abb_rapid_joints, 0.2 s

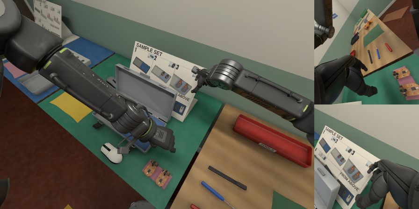R joints 59 49 -64 112 39 -72 88, 568 -159 249, 13 36 -93, 94 -35 0, 42, tips 13 2 100, 13 77 100, 5 37 62, -8 34 55, -18 33 50. L joints 116 14 -140 129 32 -7 47, 315 -22 195, 13 -4 -99, 28 96 0, 32, tips 13 -9 105, 13 -70 106, 5 -37 62, -8 -34 56, -18 -33 50. Torso joints 819. Base. Head 0 52. Camera 129 -1 682, 61 0 -79, 0 -100 0
T_ROB_R: MoveAbsJ [59.1,49.1,-64.5,112.0,38.6,-71.6,88.1], vmax, fine, tool0;
T_ROB_R: g_MoveTo 42.2;
T_ROB_R: Set_thumb [12.8,1.9,99.9];
T_ROB_R: Set_index [13.0,76.7,100.4];
T_ROB_R: Set_middle [5.5,36.8,62.1];
T_ROB_R: Set_ring [-8.1,33.7,55.4];
T_ROB_R: Set_little [-17.6,32.7,50.0];
T_ROB_L: MoveAbsJ [116.2,14.1,-139.9,128.9,32.2,-7.1,47.2], vmax, fine, tool0;
T_ROB_L: g_MoveTo 32.0;
T_ROB_L: Set_thumb [12.8,-8.6,105.1];
T_ROB_L: Set_index [12.8,-69.6,105.6];
T_ROB_L: Set_middle [4.6,-36.7,62.3];
T_ROB_L: Set_ring [-8.2,-34.3,55.7];
T_ROB_L: Set_little [-18.3,-33.1,50.1];
Set_torso [819.2];
Set_base [0.0,0.0,0.0];
Set_head [0.0,52.1];

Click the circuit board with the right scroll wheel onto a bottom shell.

T_ROB_R: MoveAbsJ [59.0,49.1,-64.5,112.0,38.6,-71.5,88.1], vmax, fine, tool0;
T_ROB_R: Set_thumb [12.7,1.9,99.9];
T_ROB_R: Set_index [13.1,75.8,100.8];
T_ROB_R: Set_middle [5.5,37.1,61.3];
T_ROB_R: Set_ring [-8.1,33.7,55.6];
T_ROB_R: Set_little [-18.2,32.7,49.4];
T_ROB_L: MoveAbsJ [115.8,9.2,-141.3,126.5,28.7,-0.8,43.0], vmax, fine, tool0;
T_ROB_L: Set_thumb [12.7,-8.8,105.1];
T_ROB_L: Set_index [12.8,-69.8,105.6];
T_ROB_L: Set_middle [5.4,-36.7,62.7];
T_ROB_L: Set_ring [-8.3,-34.3,55.2];
T_ROB_L: Set_little [-18.1,-33.2,50.1];
Set_base [0.1,0.1,0.0];
Set_head [-0.1,52.1];
